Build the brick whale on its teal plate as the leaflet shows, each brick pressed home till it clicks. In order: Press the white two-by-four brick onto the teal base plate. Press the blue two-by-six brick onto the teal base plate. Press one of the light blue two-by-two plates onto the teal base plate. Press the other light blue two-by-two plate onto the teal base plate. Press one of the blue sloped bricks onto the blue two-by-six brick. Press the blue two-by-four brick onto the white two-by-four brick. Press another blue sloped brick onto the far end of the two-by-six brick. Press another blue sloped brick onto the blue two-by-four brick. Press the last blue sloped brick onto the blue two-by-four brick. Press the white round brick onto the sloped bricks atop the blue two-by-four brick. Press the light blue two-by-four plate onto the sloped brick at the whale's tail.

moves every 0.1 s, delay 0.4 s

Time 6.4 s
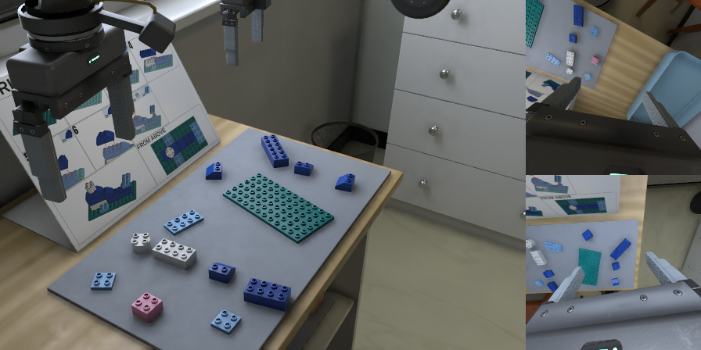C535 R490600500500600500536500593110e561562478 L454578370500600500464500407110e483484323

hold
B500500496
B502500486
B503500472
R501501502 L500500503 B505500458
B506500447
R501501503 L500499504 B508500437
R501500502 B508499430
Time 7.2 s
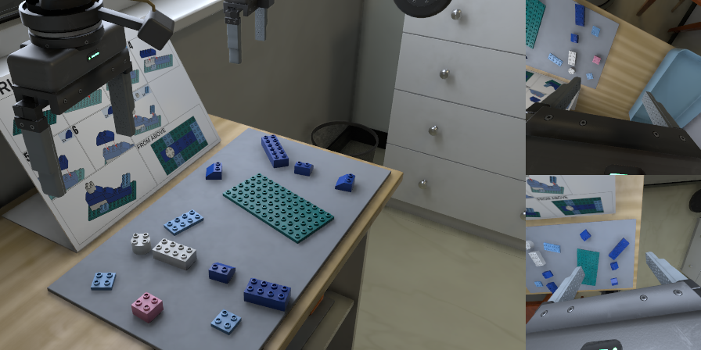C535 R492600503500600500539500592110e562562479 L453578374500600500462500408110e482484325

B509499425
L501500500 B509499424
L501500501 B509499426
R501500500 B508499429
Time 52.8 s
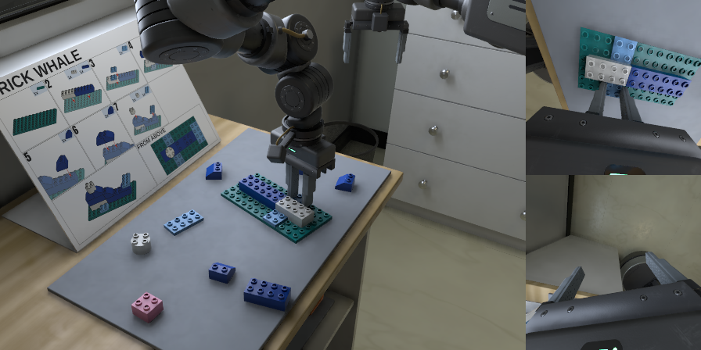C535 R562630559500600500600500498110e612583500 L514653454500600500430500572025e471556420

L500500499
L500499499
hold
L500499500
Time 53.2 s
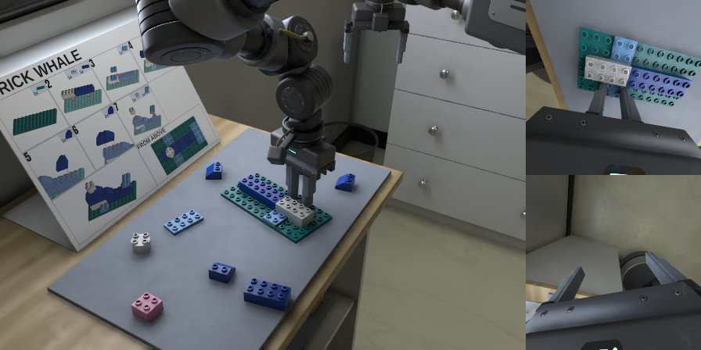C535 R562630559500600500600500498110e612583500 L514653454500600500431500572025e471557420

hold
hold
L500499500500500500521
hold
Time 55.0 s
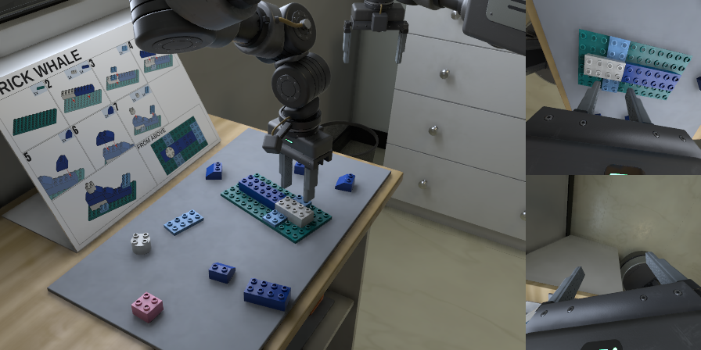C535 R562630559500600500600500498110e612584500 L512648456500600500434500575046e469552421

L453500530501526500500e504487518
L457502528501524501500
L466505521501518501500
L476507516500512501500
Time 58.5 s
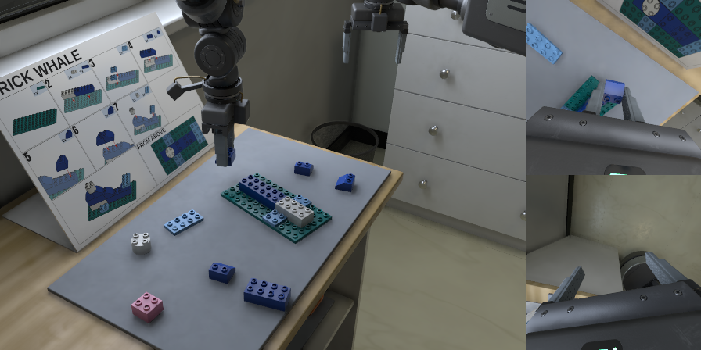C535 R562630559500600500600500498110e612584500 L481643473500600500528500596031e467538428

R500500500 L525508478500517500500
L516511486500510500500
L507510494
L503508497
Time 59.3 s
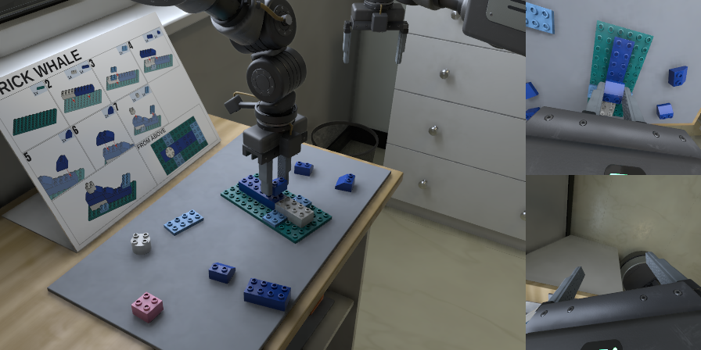C535 R562630559500600500600500498110e612584500 L503646455500600500572500570031e465539424

hold
L500502500
L500503500
L500505500
L500504500
L500503500
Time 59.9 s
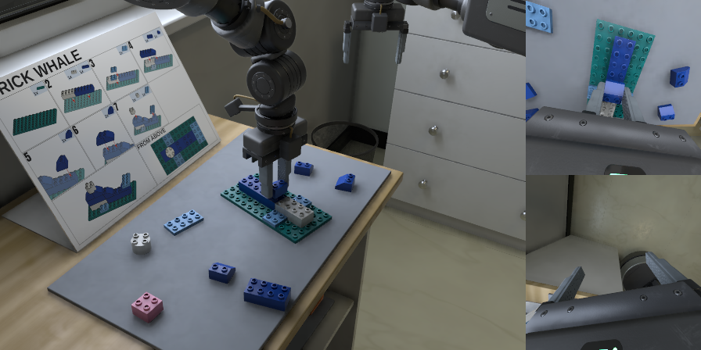C535 R562630559500600500600500498110e612584500 L503647455500600500572500570031e465539424

hold
hold
L500505500
L500508500
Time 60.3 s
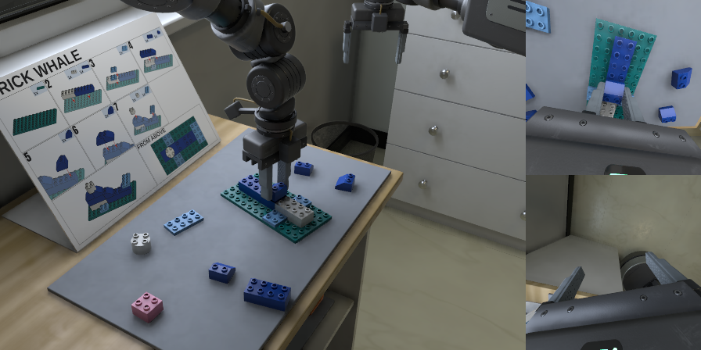C535 R562630559500600500600500498110e612584500 L503649455500600500572500570031e466541424

L500510500
L500511500
L500509500
hold
L500505500
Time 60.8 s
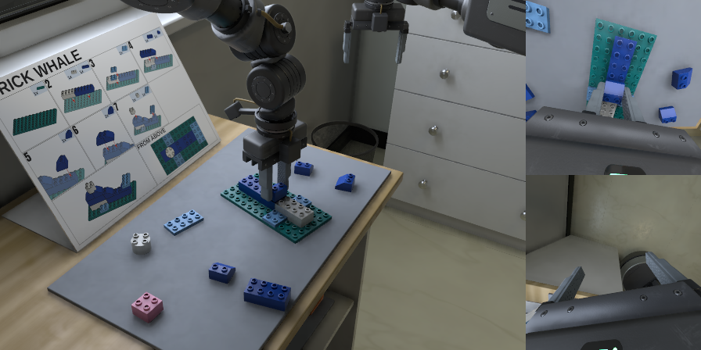C535 R562630559500600500600500498110e612583500 L503649455500600500572500570031e466541424

L500501500
L500500500
hold
hold
L500500500500500500515
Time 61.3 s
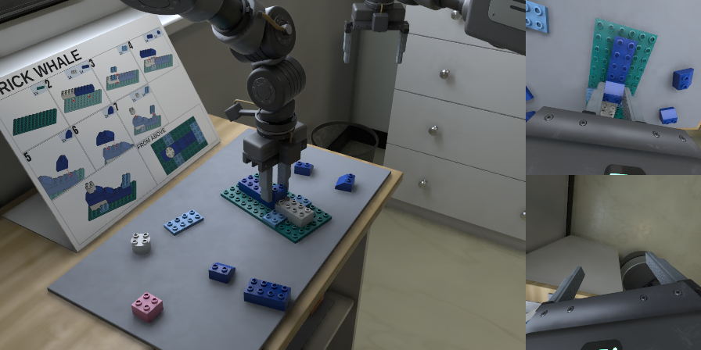C535 R562630559500600500600500498110e612584500 L503650455500600500572500570031e466541424

hold
hold
hold
hold
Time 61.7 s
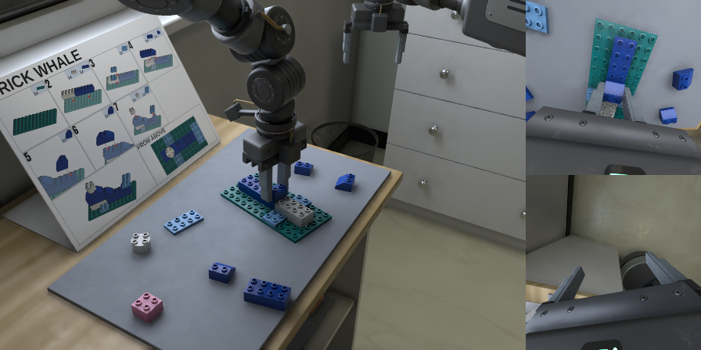C535 R562630559500600500600500498110e612584500 L503650455500600500572500570031e466541424

hold
L500490499
L500480497
L500474488500499500500
L499476474500497500500
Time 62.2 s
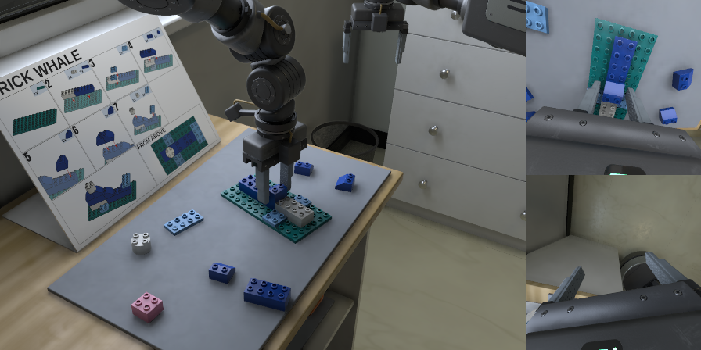C535 R562630559500600500600500498110e612584500 L503650455500600500572500570046e466541424

L497484457500492500500e483490469
L496493444500488500500e482496459
L496499438500486499500e484501451
L497501437500485499500
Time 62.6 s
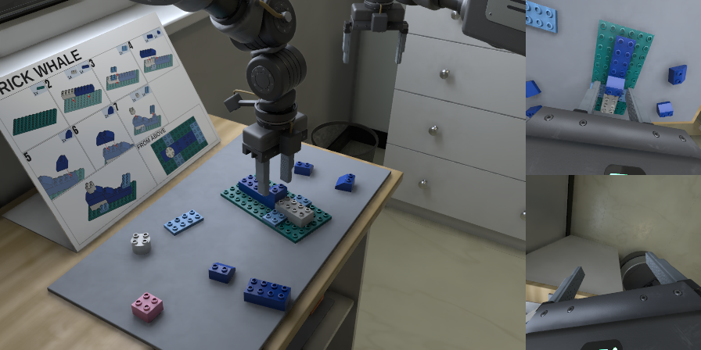C535 R562630559500600500600500498110e612584500 L502643453500600500571500570046e464537422

L497500438500485500500
L497501438499485500500e493507433
L497503441499486500500e496506429
L496507445500487500500e501502434
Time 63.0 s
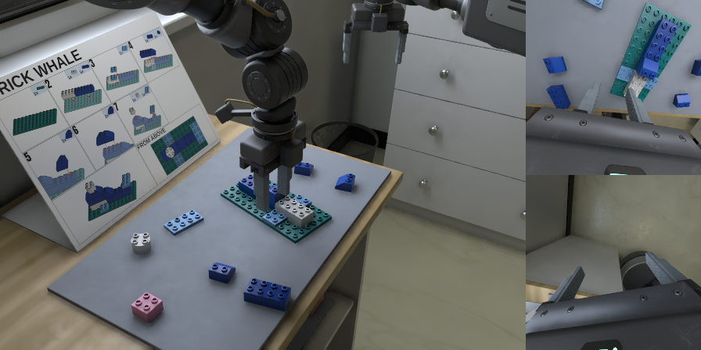C535 R562630559500600500600500498110e612584500 L501639433500600500561500579046e457535407

L497515461500489500500e503504455
L498522480500493500500
L500521494
L500513500500499500500
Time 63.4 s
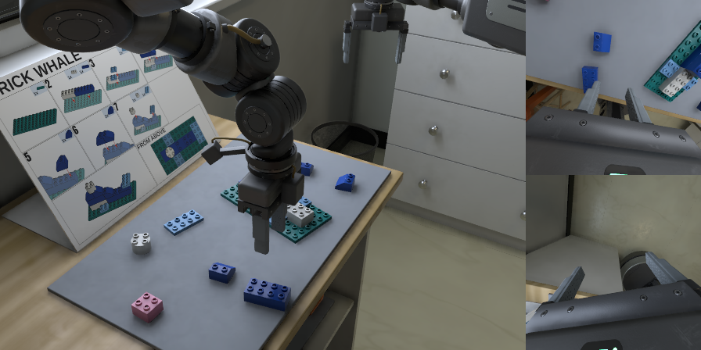C535 R562630559500600500600500498110e612583500 L500640409500600500543500590046e453537381

L500507501
hold
L501501500
hold
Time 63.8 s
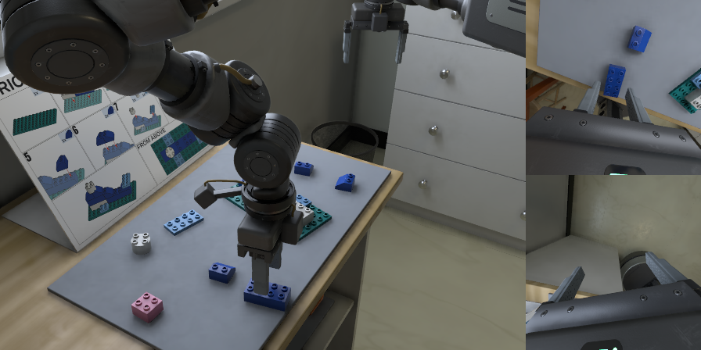C535 R562630559500600500600500498110e612584500 L499647398500600500534500594046e455540369

hold
hold
hold
L500506500
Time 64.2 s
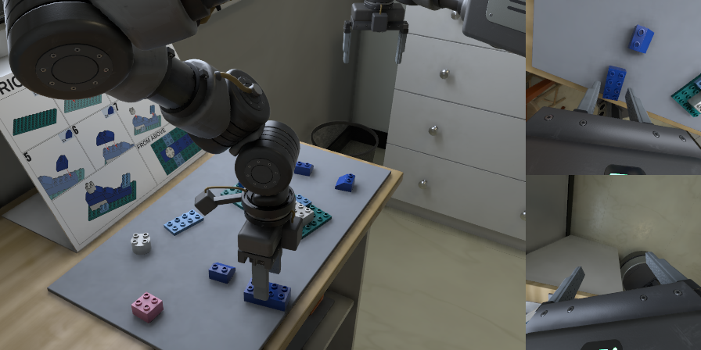C535 R562630559500600500600500498110e612584500 L499649398500600500533500594046e455541369

L499512500
L499514500
L500512500
L500508500
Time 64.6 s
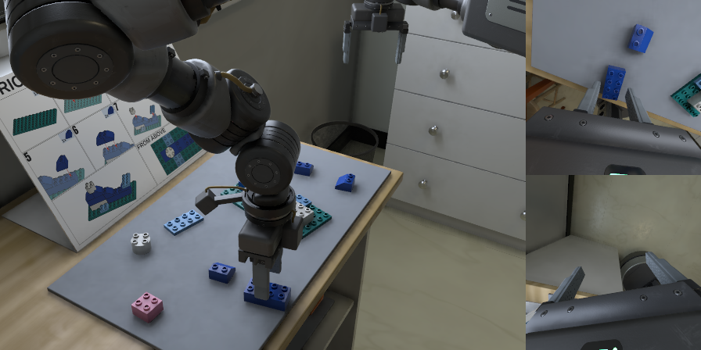C535 R562630559500600500600500498110e612584500 L499649398500600500533500594046e455541370

L501504500
hold
hold
L500500500
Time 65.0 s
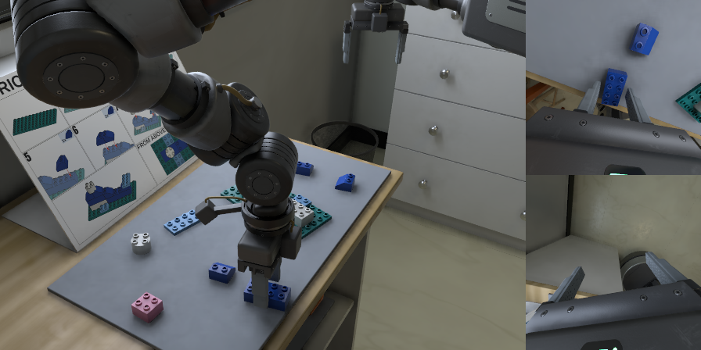C535 R562630559500600500600500498110e612584500 L499653398500600500533500594046e456544370

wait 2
L500500500500500500460
L500500500500500500460
L500500500500500500460
L500500500500500500467
hold
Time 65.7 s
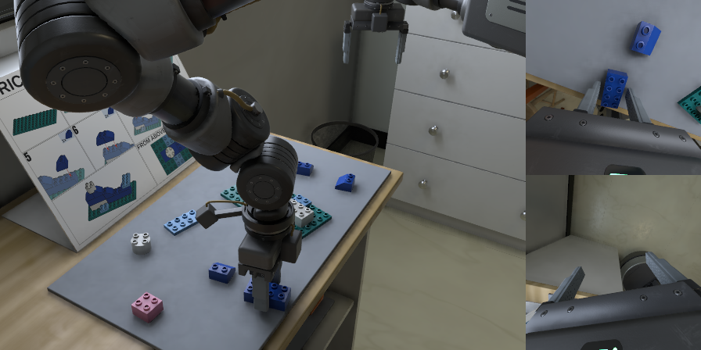C535 R562630559500600500600500498110e612584500 L499654398500600500533500594046e456545370

hold
hold
hold
L500491501500501500500
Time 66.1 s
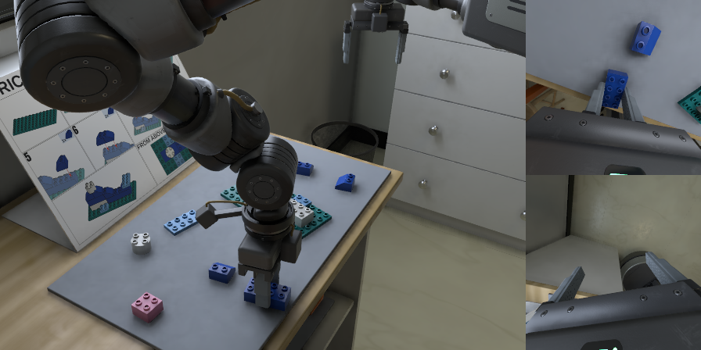C535 R562630559500600500600500498110e612584500 L499655398500600500533500594030e456545370

L501480504500502500500
L505469516500507500500
L509466530500511500500e493486538
L513474545500515500500e497493560
L515486554499515500500e503500570
L517496558499516500500e511505574
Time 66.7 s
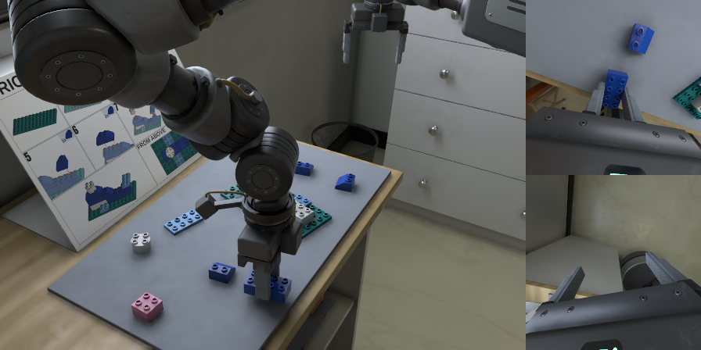C535 R562630559500600500600500498110e612584500 L499650399500600500535500594030e455543370

L517499559499515500500
L516501557500515501500
L515502554501514500500
L512506544501511500500
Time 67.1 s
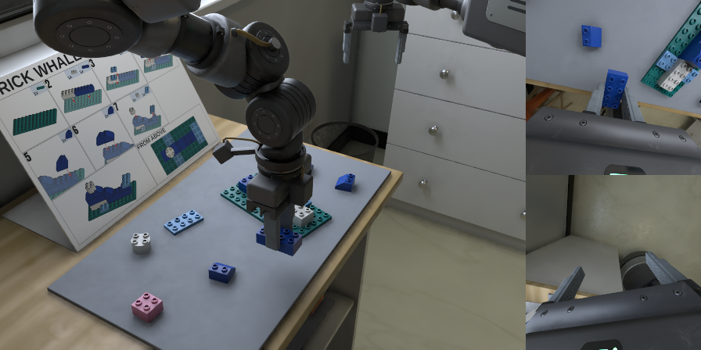C535 R562630559500600500600500498110e612584500 L504641417501600500552500585030e454540389

L507510531500507500500
L502511516
L499509507
L499505502
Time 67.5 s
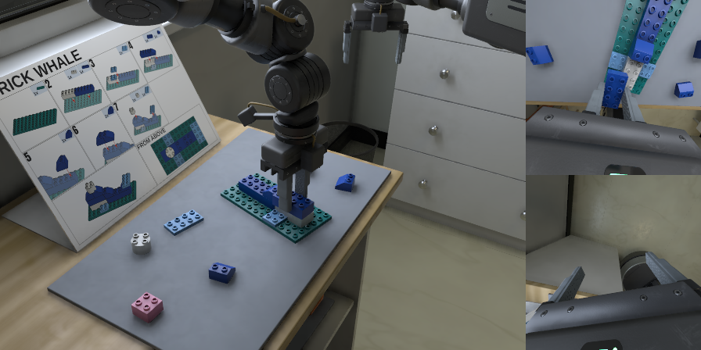C535 R562630559500600500600500498110e612584500 L510642440500600500568500573030e461541414

hold
L500501500
hold
hold
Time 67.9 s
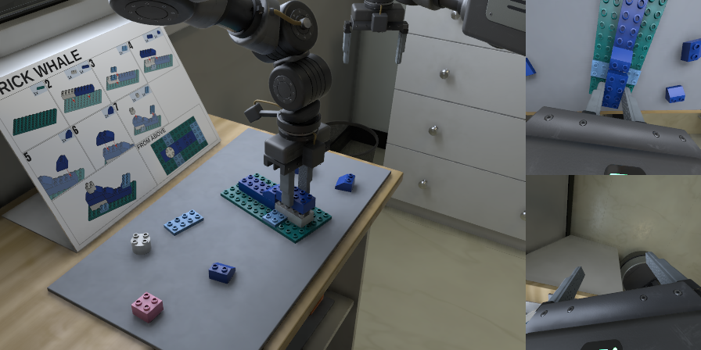C535 R562630559500600500600500498110e612584500 L511646446500600499571500570030e465544421

hold
hold
L500501501
L499503501
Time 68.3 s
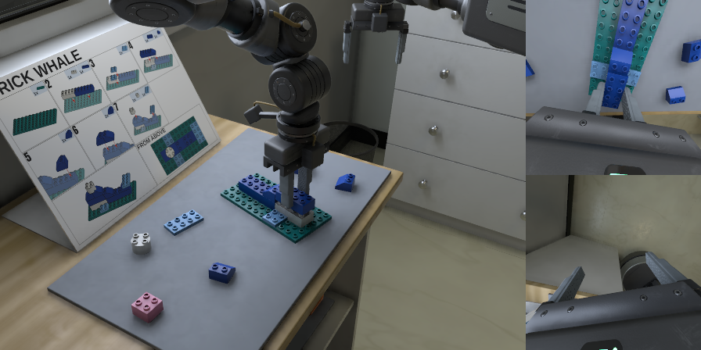C535 R562630559500600500600500498110e612584500 L511646446500600500571500570030e465544421

L500504501
L500504500
L500503500
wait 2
L500506500
